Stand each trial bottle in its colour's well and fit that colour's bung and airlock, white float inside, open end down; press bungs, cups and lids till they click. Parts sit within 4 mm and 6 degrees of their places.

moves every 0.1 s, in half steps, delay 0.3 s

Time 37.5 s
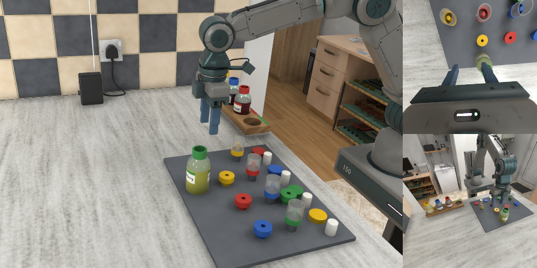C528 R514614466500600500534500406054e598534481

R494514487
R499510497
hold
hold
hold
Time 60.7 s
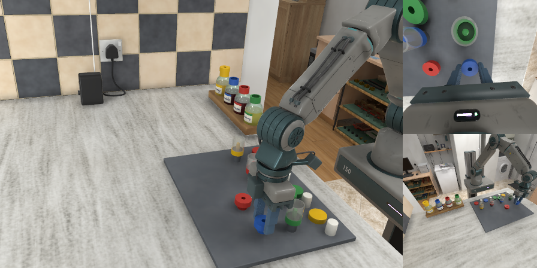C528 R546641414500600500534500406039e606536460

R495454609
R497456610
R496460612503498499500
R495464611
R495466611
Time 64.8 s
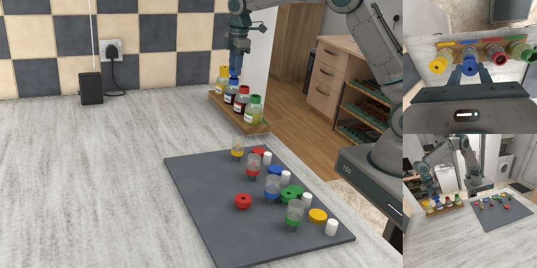C528 R539615581500600500536500407039e603534525

R500512500
R500512500
R500514500
R500518500
R500518500
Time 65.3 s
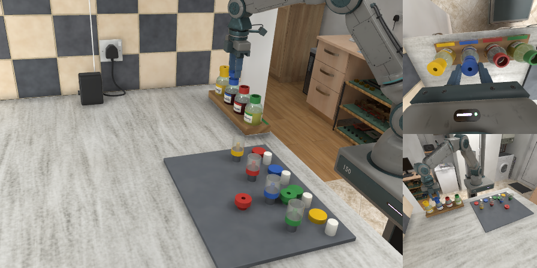C528 R539618581500600500536500407039e603535526

R500520500
R500524500
R500526500
R500530500
R498532499
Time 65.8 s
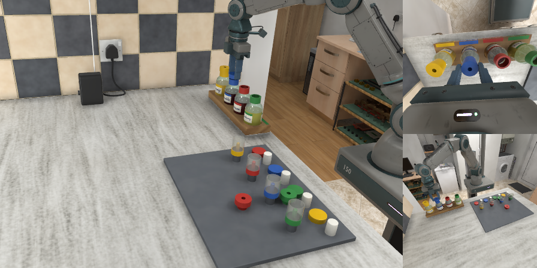C528 R539619581500600500536500407039e603535526

R500532500
R498502499
hold
hold
hold
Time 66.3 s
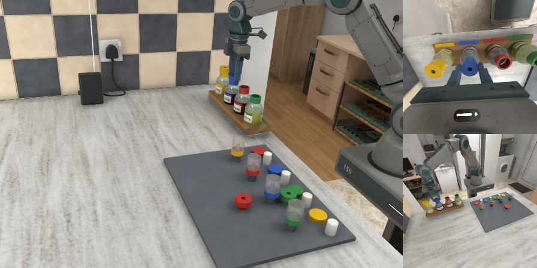C528 R539620581499600500536501407039e602535526

R500502500500500500500
hold
R501502498500500500518
hold
R500500500
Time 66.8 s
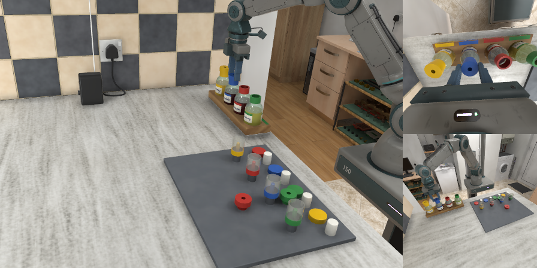C528 R539620581500600500536500407039e602535526

hold
hold
hold
R500482500
R501464496
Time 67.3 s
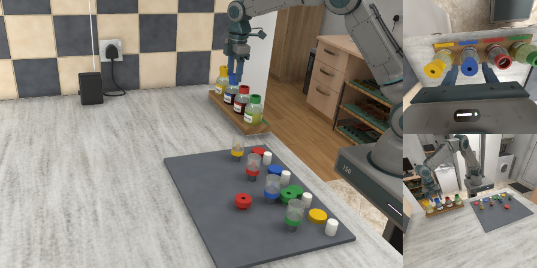C528 R539621581500600500536500407057e603535526

R501448485
R500448466
R497466433
R498490403
R498506386
R499512382
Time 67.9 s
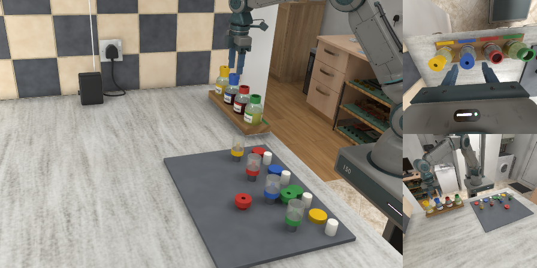C528 R539612578500600500536500407057e605532523

R499514382
R497516382
R497516382
R497518383
R499518384
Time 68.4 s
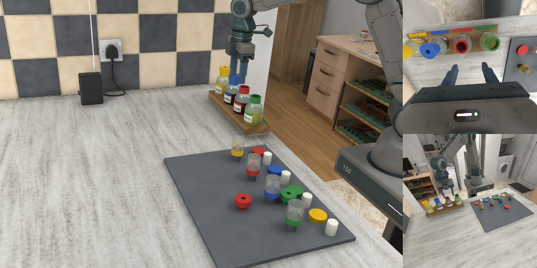C528 R539612551500600500536500407057e612525510

R499520384
R499520382
R497522383499502502500
R497522383
R499524384
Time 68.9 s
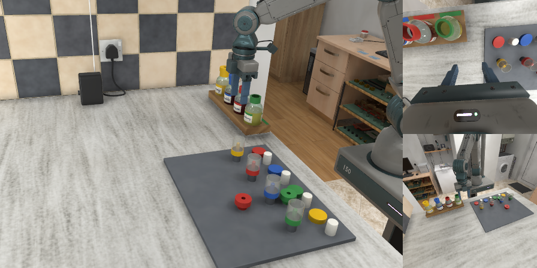C528 R538617521500600500536500407057e616522500

R499524384
R499526384
R499526384
R499528384
R496528385
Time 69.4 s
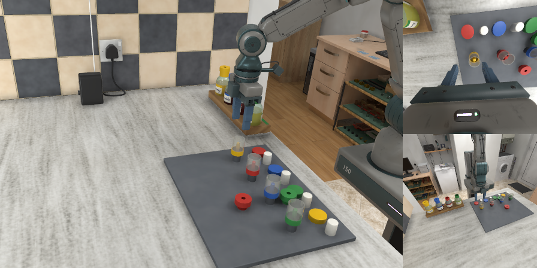C528 R538623491500600501535501406057e616522492

R496528385
R498530386
R499532389
R499532401
R499532418
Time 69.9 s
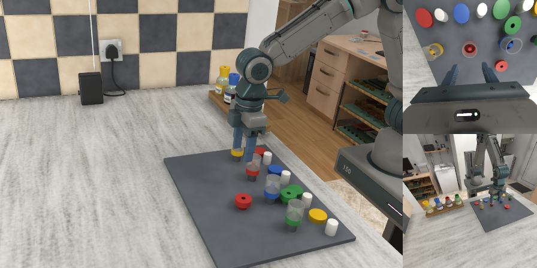C528 R537630461500600501535501406057e611526481

R499530446
R500526470
R500518489
R500512496
hold
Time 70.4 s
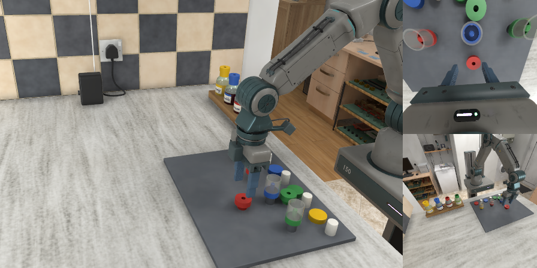C528 R537638439500600501535501406057e605532470

hold
hold
R499512502
R500526500
R500528500
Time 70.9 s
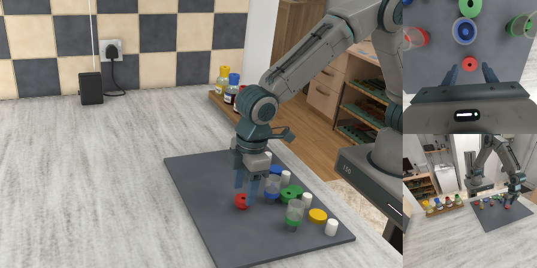C528 R537641437500600500535500406057e604534469

R500518500
R500508500
hold
hold
hold
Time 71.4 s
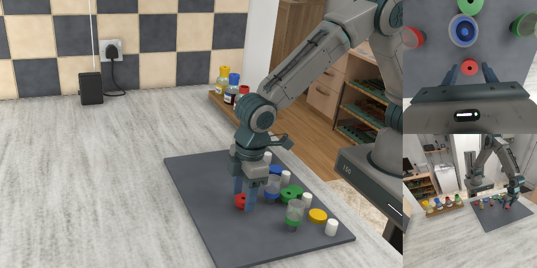C528 R537646437500600500535500406057e602535468

R500500500498502499460
R500500500498502499460
R499500502500500500461
hold
R502490501
R501472503
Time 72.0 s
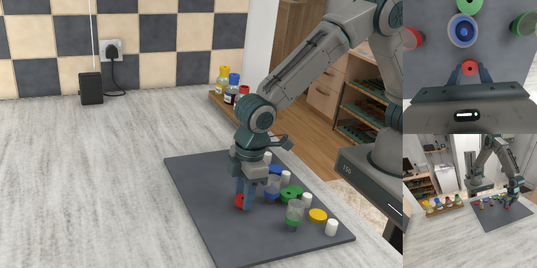C528 R537646437500600500534500406039e602535468

R501450520
R503432548
R505428577
R507432595
R509438602
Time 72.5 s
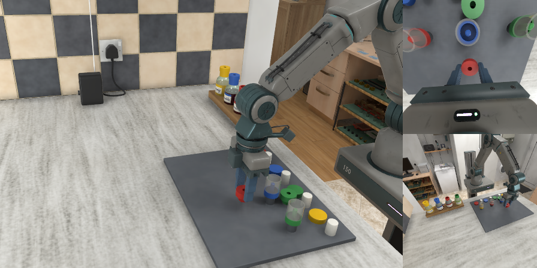C528 R537639439500600500535500406039e604533469

R509442606
R509446608
R508450610
R509454612
R509460612
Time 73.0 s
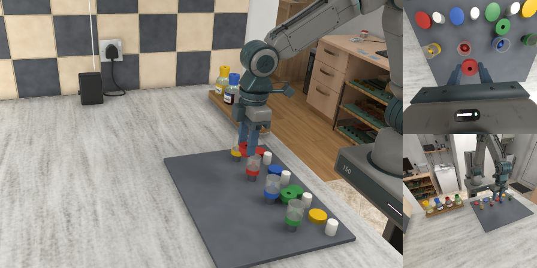C528 R539622464500600500535500406039e614524482

R510464615
R508470616
R509474619
R509478619
R509484619503498499500
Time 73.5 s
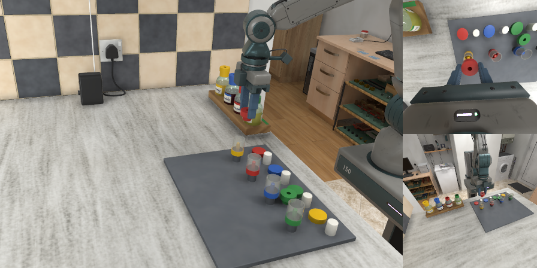C528 R541612493500600499535500406039e623519492

R511490619
R508496621
R510498621500500500500
R511504619
R509508619
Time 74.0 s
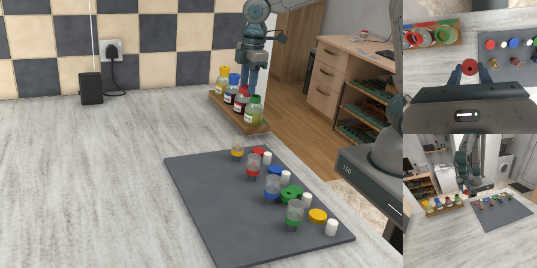C528 R543607523500600500535500406039e624519499

R507514612
R507520601
R506522575
R503524548
R502520524
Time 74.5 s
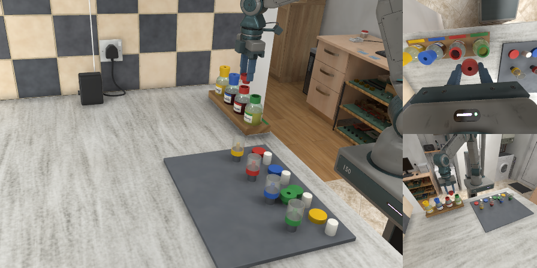C528 R546609553500600500536500407039e618522509

R501516509
R500508500
R501504498
hold
hold
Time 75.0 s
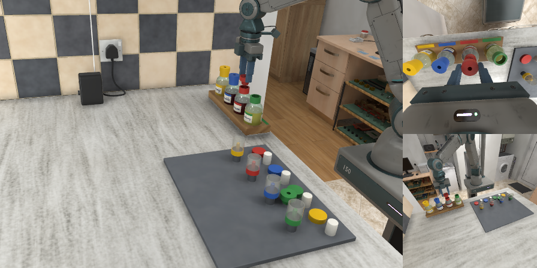C528 R546614562500600500535500407039e614525514

hold
R500500500
R500504500
R500508500
R500510500
R498510499
R500510500
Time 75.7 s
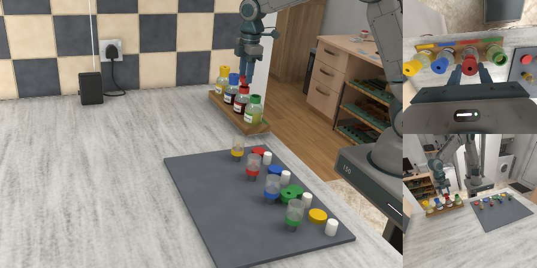C528 R546615562500600500535500407039e613525514

R501510498
R500510500
R500512500
R500516500
R500518500
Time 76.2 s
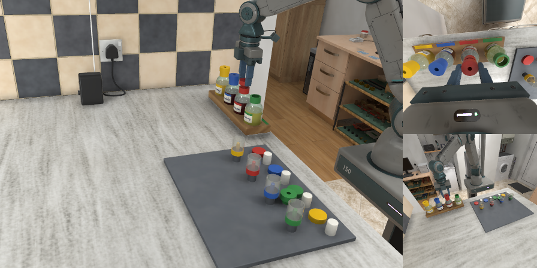C528 R546617562500600500535500406039e613525514

R500518500
R500520500
R500524500
R500526500
R500530500
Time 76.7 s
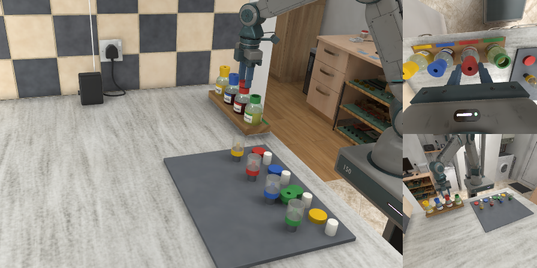C528 R546619562499600500535501406039e612526514

R500530500
R497502501500500500500
hold
R500502500
R503502499500500500500
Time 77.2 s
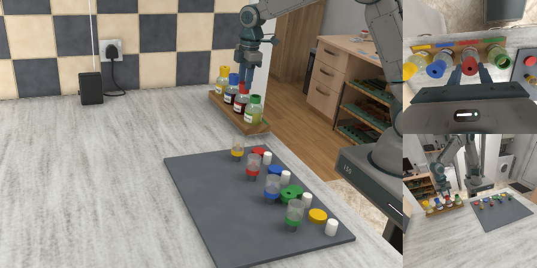C528 R546620562499600500535500406039e612526514

hold
hold
R500500500500500500500
hold
hold
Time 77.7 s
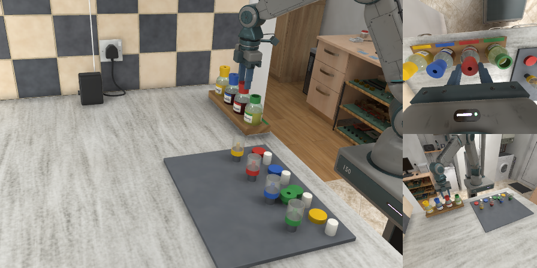C528 R546620562499600500535500407039e612526514

hold
R500500500500500500518
hold
hold
hold
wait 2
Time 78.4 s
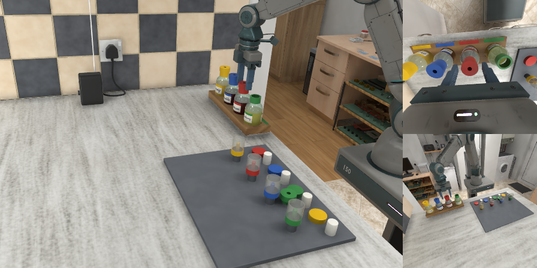C528 R546620562499600500535500407057e612526514

R503482499
R504464495
R506452479501500498500
R508452456
R510466423
R516482399500498500500
R519498386
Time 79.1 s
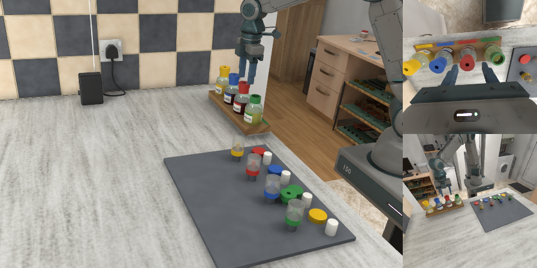C528 R547613559500600500535500407057e614524513

R518504383500498500500
R518508383498498499500
R518510385
R519514386498496499500
R518518385
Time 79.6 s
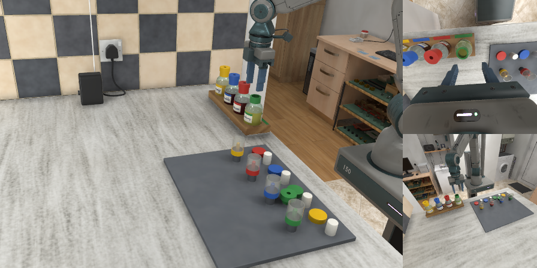C528 R551610533500600501537501407057e626518503

R518522385
R517524387500498500500
R519528387500496500500
R519530387
R519534387
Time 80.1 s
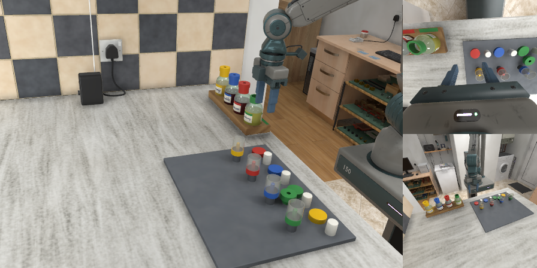C528 R556615503500600500539500408057e634516497

R516536389497498501500
R517540391
R517542391498496499500
R517546393
R516548395500498500500
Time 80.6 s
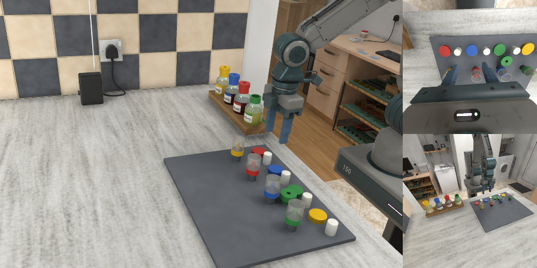C528 R561623475500600500541500409057e633516491

R515546409
R511542425
R506536451
R504530474
R504520491
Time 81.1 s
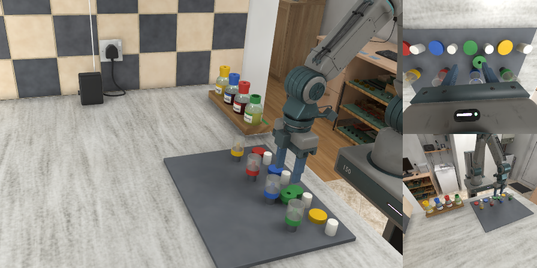C528 R565635449500600501542501409057e625519482

R501512496
R500506500
hold
hold
hold
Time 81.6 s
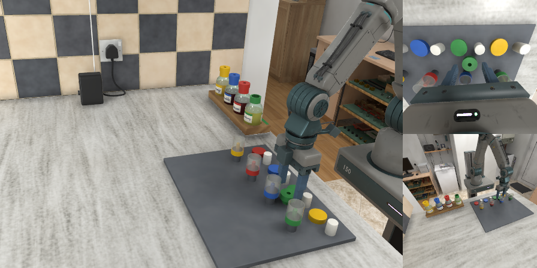C528 R566641444500600500542500409057e621522478

R500512500
R499524502
R499528502
R499520502
hold
hold
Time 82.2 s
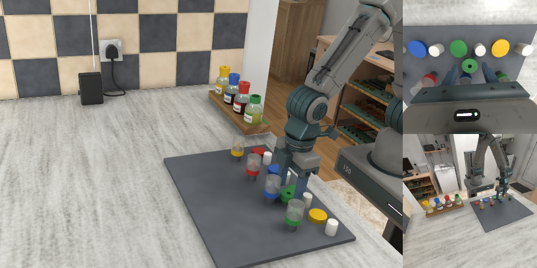C528 R566643444500600500542500409057e619522477

hold
R500500500500498500460
R500500500500498500460
R500500500500500500461
hold
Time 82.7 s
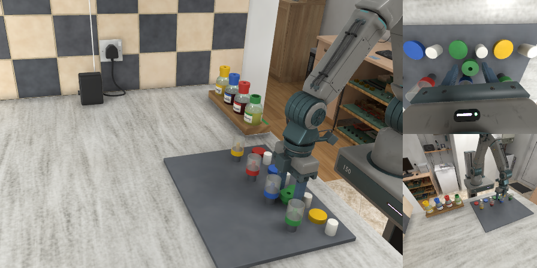C528 R566646445500600500542500409057e618523476

hold
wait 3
R500500500500500500510
R500500500500500500507
hold
hold
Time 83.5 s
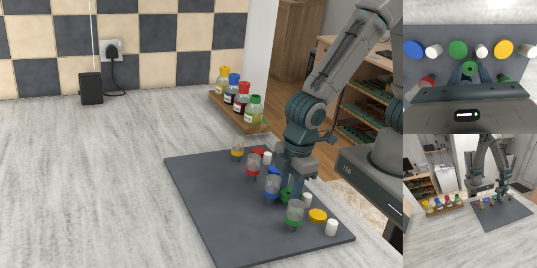C528 R566646445500600500542500409038e618523476

R500500500500510500500
R500500500500528500500
R500500500500534500500
hold
hold
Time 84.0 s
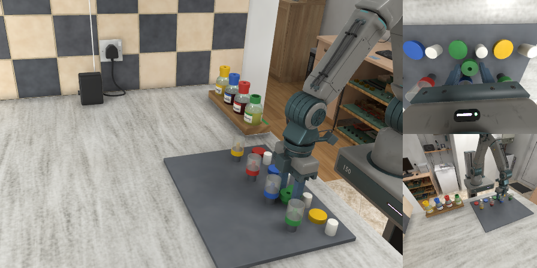C528 R566646445500600500540500409045e618523476

hold
R500500500500500500460
R500500500500500500460
R500500500500500500461
hold
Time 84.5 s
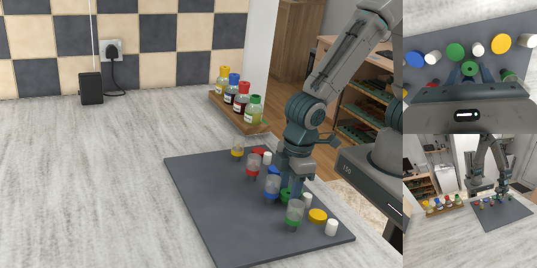C528 R566646445500600500526500404045e618523475

R502490501
R501474503
R499458521
R494448549
R490448577500498500500
R489454598500496500500
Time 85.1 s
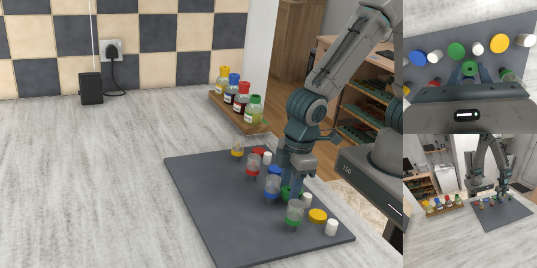C528 R566643445500600500526500404039e620522476

R488462607500494500500
R486466610500494500500
R488470611501494498500
R488470611501494498500
R486470612502494501500
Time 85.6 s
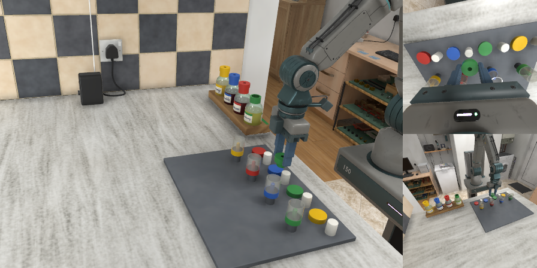C528 R563631467500600500529500404039e628518487

R486470612502494501500
R486470610502494501500
R486470610500492500500
R488470611500492500500
R488470611501494498500
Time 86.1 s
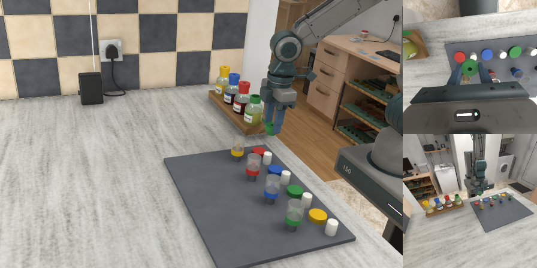C528 R559623495500600500535500406039e633516494

R486472610503496499500
R486472610502496501500
R489476605502496501500
R489482592500496500500
R491494569
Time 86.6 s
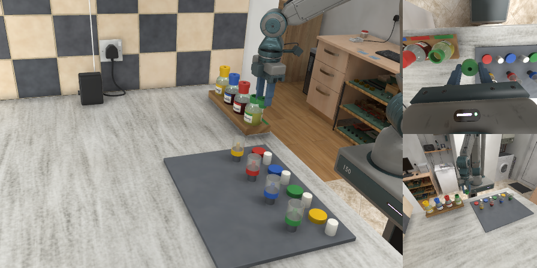C528 R556616523500600500540500408039e631516500

R494504545
R497510525502500501500
R498510510
R499508502
hold
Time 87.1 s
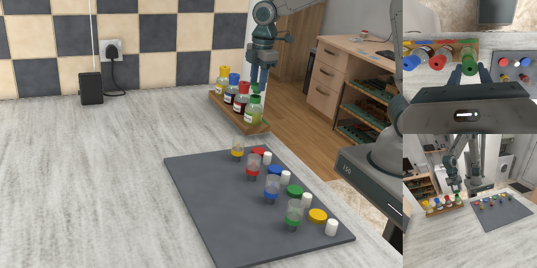C528 R554613542500600499542499409039e626518505

hold
hold
R500502500
R502506501
R502508501
R500510500
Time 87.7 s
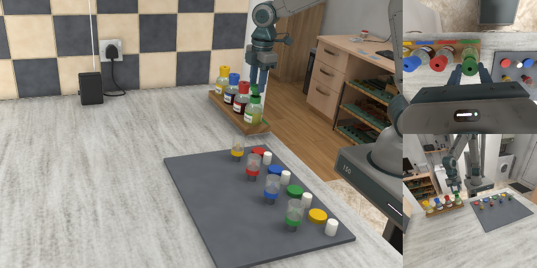C528 R554615543500600500542500409039e625519505

R500510500
R500510500
R500510500
R500510500
hold
